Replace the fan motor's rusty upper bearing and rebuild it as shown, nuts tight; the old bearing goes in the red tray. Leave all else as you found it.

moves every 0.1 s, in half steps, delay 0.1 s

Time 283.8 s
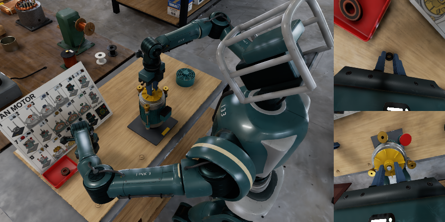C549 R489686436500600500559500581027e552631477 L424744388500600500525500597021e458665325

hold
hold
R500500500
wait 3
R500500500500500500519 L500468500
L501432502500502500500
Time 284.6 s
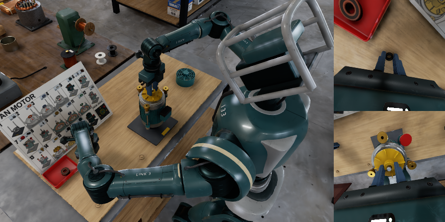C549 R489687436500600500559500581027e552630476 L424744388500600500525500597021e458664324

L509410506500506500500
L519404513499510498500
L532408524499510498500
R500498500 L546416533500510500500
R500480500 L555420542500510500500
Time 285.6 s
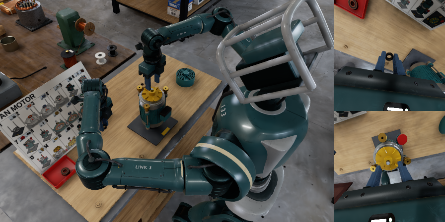C549 R490675439500600500560500580046e557625478 L444698403500600500541500591021e456645330

R553500598500512500500 L561426547499510498500
R552510600502512499500e575510543 L562432549499510498500e509460550
R551520596500510497500e574514538 L567442553500510500500
R550528594500510500500e570520533 L574454555500510500500
R549542593500512500500e568528530 L579466559500510500500
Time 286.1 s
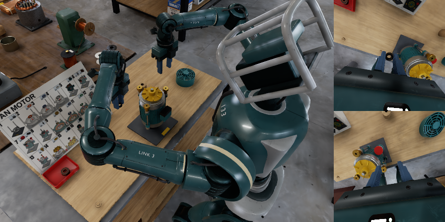C549 R504677464500600500568500573046e577629490 L461680416500600500550500587021e460636344

R547550589500512500500e562530525 L581480562500510500500
R545560583502512499500 L583492564502510499500
R541566579502512499500 L581502562502510499500
R542572576502512499500 L570506553500508500500
R542572576500510500500 L552506542500506500500
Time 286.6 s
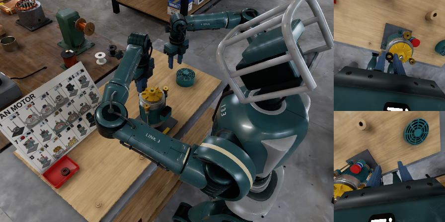C549 R515692487500600500576500565046e592638495 L483677433500600500558500582021e467633362

R540572577500510500500 L529504523
R540570577500512500500 L510502507502502499500
R540570577502512499500
R541570574502510499500
R537562565500510500500e517518500
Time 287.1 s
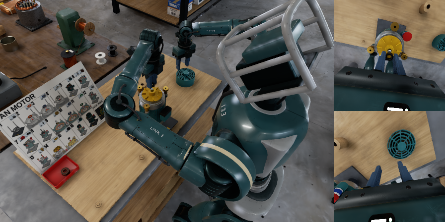C549 R526711508500600500582500557046e600646496 L488677437500600500559500580021e469633365

R527548552501508502500e510510500
R515524528
R506508508
hold
hold
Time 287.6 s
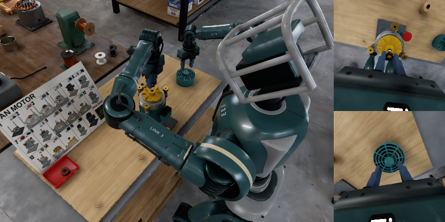C549 R531720517500600500585500553046e602648496 L488677437500600500559500580021e469633365

hold
R497518500 L500514500
R497536500 L498528501
R500538500 L498526501
R500530500 L498516501
R500524500 L500510500
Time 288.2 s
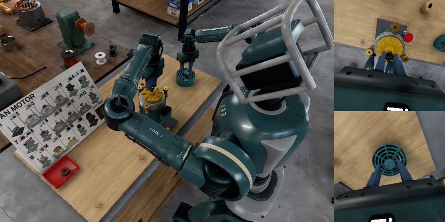C549 R531726517500600500585500553046e600650496 L488682437500600500560500580021e468636365

R500520500 L500510500
R500512500
hold
hold
hold
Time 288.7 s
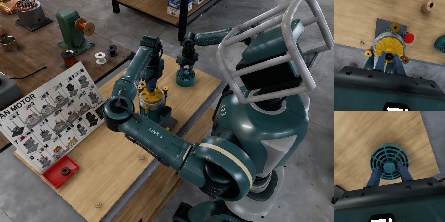C549 R531730517500600500585500553046e600651496 L488683437500600500560500580021e468636365

R500500500500500500460 L500506500
R500500500500500500460 L500512500
R500500500500500500460 L500514500
R500500500500500500467 L499512498
L499510498
hold
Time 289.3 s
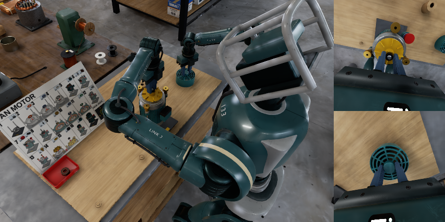C549 R531730517500600500585500553031e600651496 L488685437500600501560499580021e468637365

hold
L500504500
L500498500
hold
L499496498
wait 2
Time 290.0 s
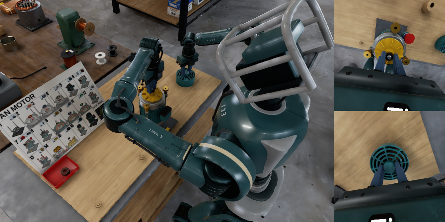C549 R531730517500600500585500553031e600651496 L488685437500600500560499580021e468637365

L500500500
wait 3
R500468500 L500500500500500500534
R499434498500498500500
R494408492500494500500
R489402481499492498500
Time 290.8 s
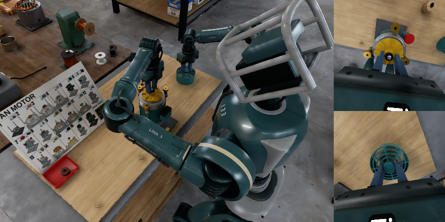C549 R531723517500600500584500554031e601649496 L488685437500600501560499580032e468637365

R480406465500492500500
R471414449500490500500 L500496500
R468418442500490500500 L502478499
R467420440500490500500e475462496 L501456494
R467422437500492500500 L494448475500498500500
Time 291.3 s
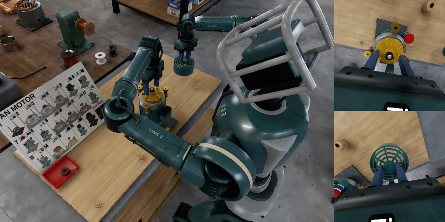C549 R524697505500600500579500561031e599639495 L488682437500600500559499580055e468635364

R467420437500492500500 L485450452498494501500
R466420438497490500500 L476466426500494500500
R465422437497490500500 L472480409500494500500
R463426435500490500500 L469488402499492498500
R463430431500490500500 L469488402499492498500e474496405
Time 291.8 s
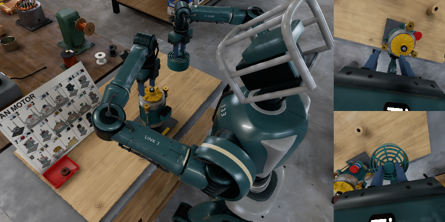C549 R517678490500600500574500567031e591632494 L484673422500600501556500583055e463632351

R461440425500492500500 L469488402500492500500e484480398
R457450420500492500500 L471488401500494500500e492482395
R453464413500490500500 L469488399499494498500e497496399
R450476410498490501500 L469488402499492498500e502506403
R450490410498490501500 L469486402497492500500
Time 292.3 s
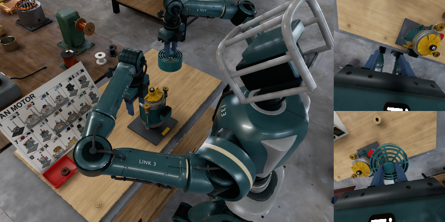C549 R504663467501600500567499574031e573622486 L474669393500600501550499587055e459630318

R452498409500490500500 L471488405498494501500
R451504407500490500500e437486459 L475490417500494500500
R452506409498492501500e439486455 L481492435
R460504423500492503500 L489494464
R467504440501494502500
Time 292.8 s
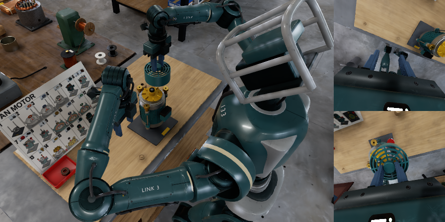C549 R493663444501600500561500579031e559619477 L468666373500600501545499589055e462633301

R482502468500496500500 L500500500497498500500
R495502489
hold
hold
R500522500
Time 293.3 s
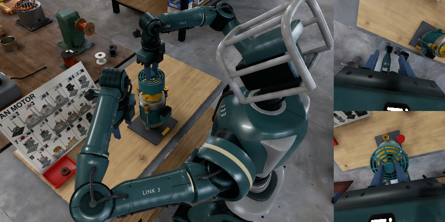C549 R488663436500600500559500581031e553619473 L468666371500600500545500590055e462633300

R500546500
R501558502
R501556502
R500544500
R500532500
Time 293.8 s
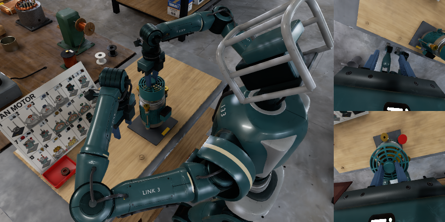C549 R488674436500600500559500581031e553624475 L468666371500600500545500590055e462633300

R500522500
R500516500
R502510499
hold
hold
R502502499
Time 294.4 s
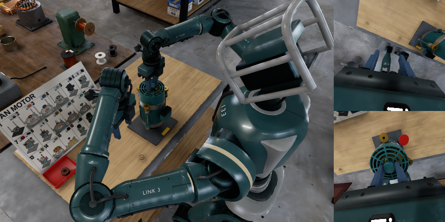C549 R488679436500600500559500581031e552627476 L468666371500600500545500590055e462633300

R502496499
R502494499
hold
hold
R502498499500500500500
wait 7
R500500500500500500524
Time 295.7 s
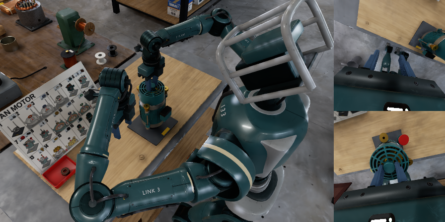C549 R488679436500600500559500581031e553627476 L468666371500600500545500590055e462633300

hold
hold
hold
hold
hold
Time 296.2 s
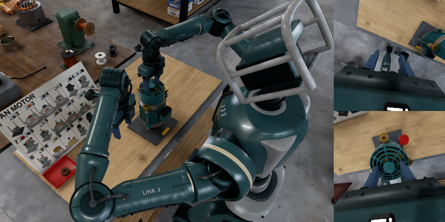C549 R488679436500600500559500581055e552627475 L468666371500600500545500590055e462633300

R500494500
R502474499
R506454501
R522448514500504500500
R540454528500506500500
R561470545497506500500
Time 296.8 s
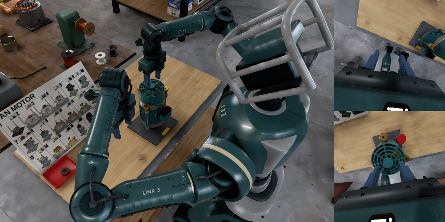C549 R490671437500600501559500580055e555623476 L468666371500600500545500590055e462633300

R577488556499506498500
R585496560500508500500
R586496559500508500500e593504541
R586496559500508500500e596506535
R586496559500506497500e594510529 L500500500
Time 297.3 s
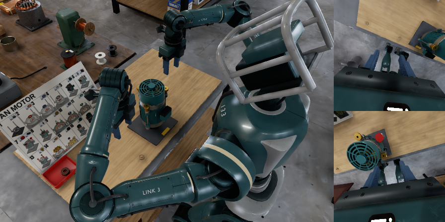C549 R510667451499600500565501576055e576623488 L468666371500600500545500590055e462634300

R587496560500506497500
R587494560500508497500
R586496559500508500500
R582496557500508500500
R569496549
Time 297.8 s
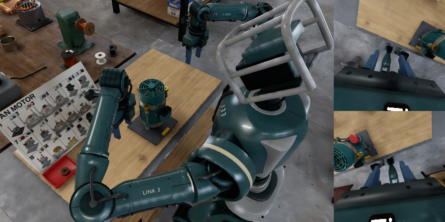C549 R536666469499600500570501571055e607630494 L468666371500600500545500590055e462633300

R554496538500504497500
R530498521
hold
hold
hold
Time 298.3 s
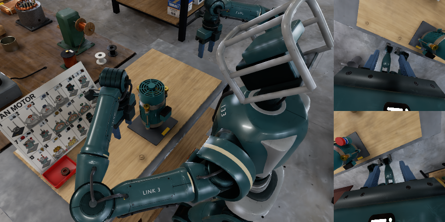C549 R545665475500600500572500570055e615633493 L468666371500600500545500590055e462633300

hold
hold
hold
hold
hold
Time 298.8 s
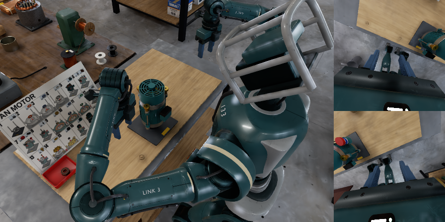C549 R545665475500600500572500570055e614633493 L468666371500600500545500590055e462633300

hold
hold
hold
hold
hold
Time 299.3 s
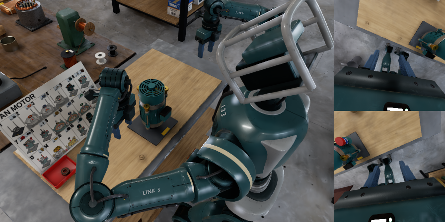C549 R545665475500600500572500570055e614633493 L468666371500600500545500590055e462633300

done
